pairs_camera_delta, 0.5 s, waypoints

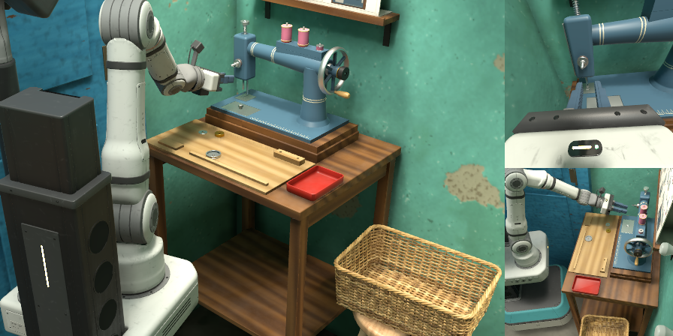R -74 -252 1881, 62 -11 78, 77 31 -56, 22. Base. Camera 793, 1 -89 -46

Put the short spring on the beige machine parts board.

position x=+15 y=-33 z=+19 rotation rx=+11.1 ry=+4.2 rz=-8.0 | base forward=+0 left=+0 turn_left=+0.0
